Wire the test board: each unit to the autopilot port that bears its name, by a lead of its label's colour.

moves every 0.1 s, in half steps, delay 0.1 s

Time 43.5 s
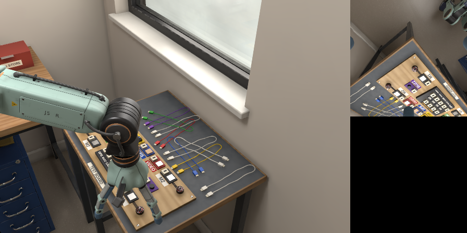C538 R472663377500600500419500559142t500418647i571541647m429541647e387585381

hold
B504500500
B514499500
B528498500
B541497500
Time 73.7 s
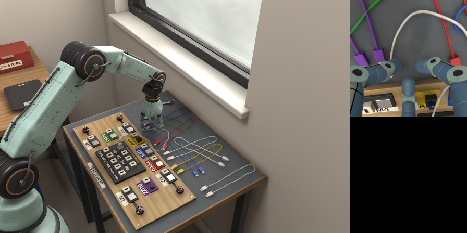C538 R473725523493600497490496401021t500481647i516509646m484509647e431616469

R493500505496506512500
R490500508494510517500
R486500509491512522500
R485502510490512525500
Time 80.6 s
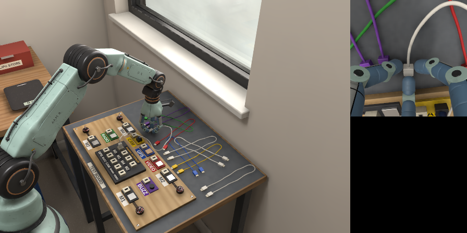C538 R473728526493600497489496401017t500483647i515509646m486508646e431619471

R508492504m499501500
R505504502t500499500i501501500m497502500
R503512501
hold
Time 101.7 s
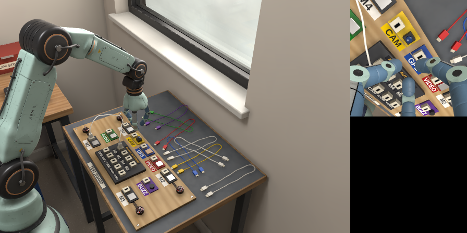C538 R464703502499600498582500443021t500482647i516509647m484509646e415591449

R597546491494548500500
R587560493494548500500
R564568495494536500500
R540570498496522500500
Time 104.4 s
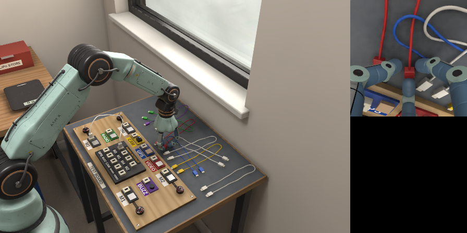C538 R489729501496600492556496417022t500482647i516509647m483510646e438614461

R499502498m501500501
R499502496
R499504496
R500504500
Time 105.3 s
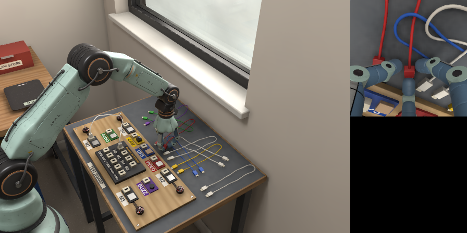C538 R489729500497600493557496418021t500482647i516509647m484510647e438614461

R500502500
Rt500506500i495497500
R499504498t500503498i496498498m505497498
R499504498t500506496i491495495m510494495
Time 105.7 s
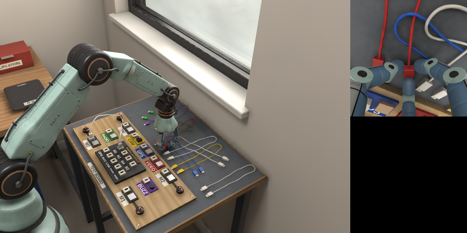C538 R489729501497600493557496418017t500485648i514508648m484509647e437614461

Rt500510494i486492491m515491492
Rt500511495i486492492m515491492
hold
R500496500i488492493m515492492
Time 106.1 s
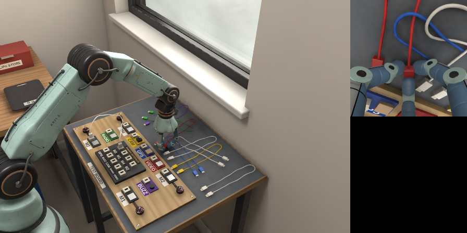C538 R489729500497600493557496418014t500486646i512508646m485508647e438614461

R500486500
R500476500t500507497i492494496m511495495
R500472500
R500474500
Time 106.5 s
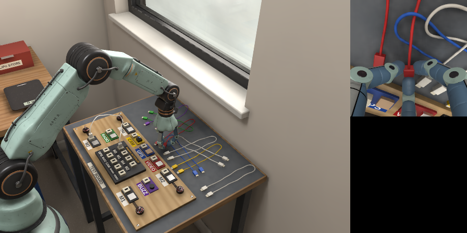C538 R489726500497600493557496418014t500486646i512508646m486508647e437613460

R500480500i491493495
R500488500
hold
hold
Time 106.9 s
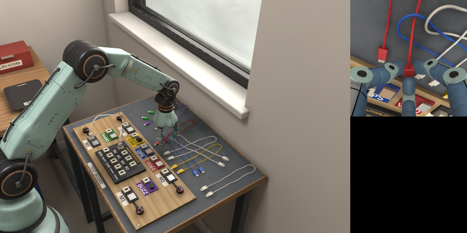C538 R489722500497600493557496418014t500486646i513508647m486509647e435610459

hold
R500488500500496500500
R499474498502488499500
R499458492504472499500
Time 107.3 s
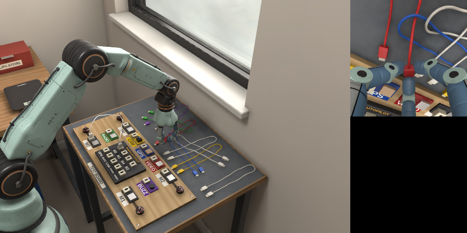C538 R489720500497600493559496419014t500486646i513508647m486508647e435610459

R496446484506458498500
R495442476508450499500
R492446469508448499500t500508496i490492494m511494494
R490454457513448500500t500509496i489491493m513493493
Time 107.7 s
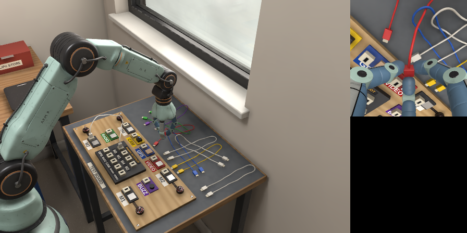C538 R488709496500600498582499443014t500486646i513508647m486508647e430602453

R489466449516448503500t500510495i487491492m514492492
R488484440519446506500
R490504440522446507500
R492522450522452509500
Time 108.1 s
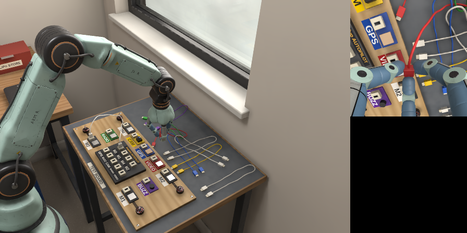C538 R485703485496599511598506479014t500486646i512508646m486508647e425594443

R494532462519458510500
R497530475511474507500
R497522486503488503500
R497512493
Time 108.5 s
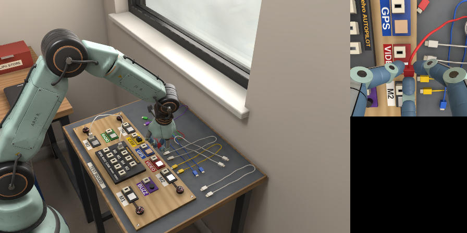C538 R484709478487597520599512505014t500486646i512508646m486508647e429594439

R499504498
hold
hold
R489504506505500502500i489491493
R479512512508500505500
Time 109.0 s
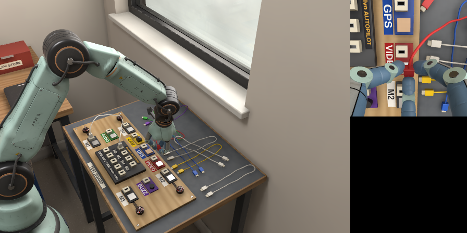C538 R484710477486597520599513507014t500486646i512508646m486508647e430595439

R472526517514500508500t500508496i490491494m513493493
R470540518517500511500
R480540510517500511500i490492494m512494493
R491532504512500508500
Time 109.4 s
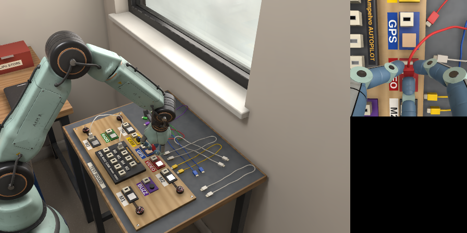C538 R478715481481594529598518508014t500486646i513507646m486508647e432596440

R496522501
R498516501
R500508500502500499500
hold
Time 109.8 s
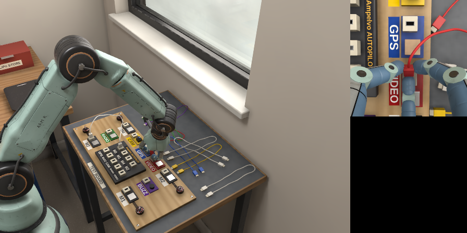C538 R476721481477591534597521509014t500486646i513507646m486508647e436599441

hold
hold
R500504500
R500506500
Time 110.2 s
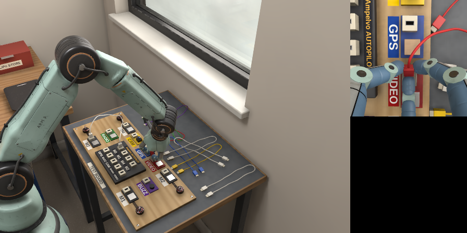C538 R477721481477591534597521509014t500486646i513507646m486508647e436599441

hold
Rm510495495
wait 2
R501502497t500507497i491494495m508496496
R504502494t500506497i492495496m507497497
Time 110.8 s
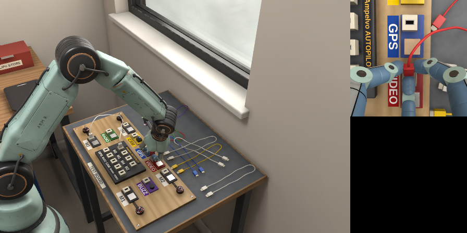C538 R477721481478591534597520509014t500486646i513507646m487507646e436600441

R505504492m506497497
R507504489t500505498m505498498
R505500492493498494500i493496497m503499499
R503496497489496489500i494494497
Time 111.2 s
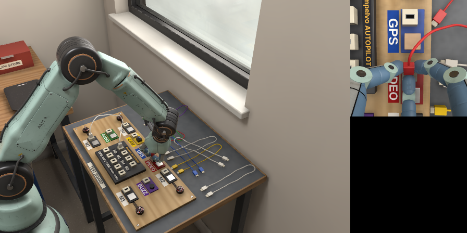C538 R478722479478592534598520509012t500485646i513507646m490506645e437600440

R501496497486494486500i494495497m502498499
R500496496486494486500t500504499i496496498m499500500
R500496496488496485500t500503499i497496498
R502496495488496485500
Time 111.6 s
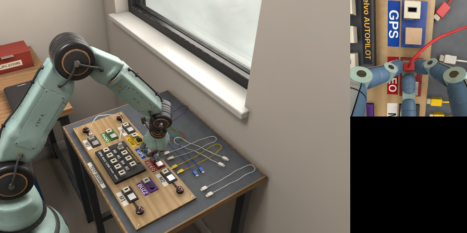C538 R478721478487596524599511512011t500485647i513507647m491505644e433597441

R501496497488496485500t500504498
R501496497488496485500
R501498497492498490500
R500498500497500497500
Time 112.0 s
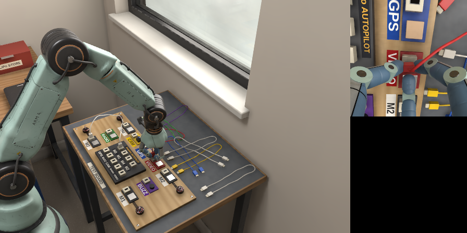C538 R479720478497599515599501514012t500485647i514508647m490506644e428595442

R500500500
hold
hold
hold
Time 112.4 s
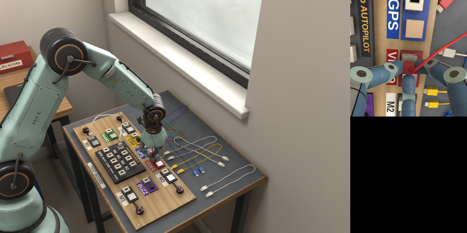C538 R479720477497599515599501514012t500485647i514508647m490506644e428595442

R500500500499504503500t500505498i493495496m502498499
R498502501499506503500t500506497i492494495m503498498
R499504503t500507497m504498498
R499506503500496500500i493493496
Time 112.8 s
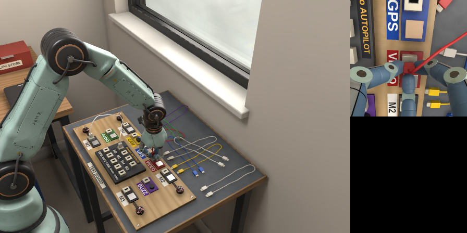C538 R479721478496599514599502511010t500486646i512508646m492504643e428595442

R496508501507494489500
R496510500512494481500t500507497i493492496m501499500
R495508498509494484500t500508497i491491495m503498499
R499508498502496495500t500509496i490490494m504497498
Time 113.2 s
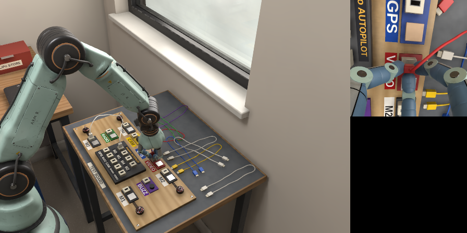C538 R478722478504598520599493515007t500486646i512508646m494503643e426594442

R503508501493496511500t500510495i488488492m505497496
R505508502485496523500t500511494i486487491m505497496
R508510504482496526500t500513494i485485490m506497496
R507510502482496526500
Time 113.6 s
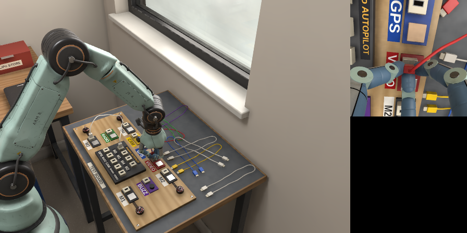C538 R479722478492599512598506519005t500487646i511508645m496501641e430597444

R503512501489498517500i487486491
Rt500513493m506498497
R497512497505500490500
R495514498513500478500
